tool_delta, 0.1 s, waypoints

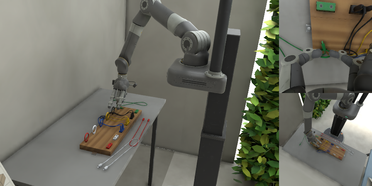R -82 781 1780, -2 100 -8, -30 -9 -95, 17, tips 0 -22 158, 30 125 157, 0 19 160, -30 122 159. Base. Camera 851, 2 37 93, 100 -6 0

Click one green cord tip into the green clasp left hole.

R500499515500500500501t500500500i500500500m500501500r500504496 B500500500
